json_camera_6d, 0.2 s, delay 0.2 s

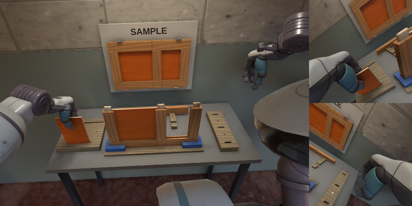R 385 -84 761, 3 81 59, -4 -59 81, 34, tips 21 30 153, 30 85 154, 6 85 155. L -353 82 822, 2 76 65, 4 65 -76, 16, tips 21 -40 154, 30 -76 155, 6 -78 155. Base. Camera 705, -3 -81 -59
{"right": {"position": [0.385, -0.084, 0.761], "rotation": [-0.999, 0.046, -0.017, -0.041, -0.590, 0.806], "gripper": 0.034, "thumb": [0.021, 0.030, 0.153], "index": [0.030, 0.085, 0.154], "middle": [0.006, 0.085, 0.155]}, "left": {"position": [-0.353, 0.082, 0.822], "rotation": [0.999, -0.042, 0.013, 0.038, 0.654, -0.756], "gripper": 0.016, "thumb": [0.021, -0.040, 0.154], "index": [0.030, -0.076, 0.155], "middle": [0.006, -0.078, 0.155]}, "base": [0.000, 0.000, 0.000]}

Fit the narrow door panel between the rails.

{"right": {"position": [0.385, -0.084, 0.761], "rotation": [-0.999, 0.046, -0.017, -0.041, -0.590, 0.806], "gripper": 0.035, "thumb": [0.021, 0.030, 0.153], "index": [0.030, 0.085, 0.154], "middle": [0.006, 0.085, 0.155]}, "left": {"position": [-0.353, 0.086, 0.824], "rotation": [0.999, -0.042, 0.014, 0.038, 0.654, -0.755], "gripper": 0.000, "thumb": [0.021, -0.048, 0.154], "index": [0.030, -0.065, 0.154], "middle": [0.006, -0.070, 0.155]}, "base": [0.000, 0.000, 0.000]}
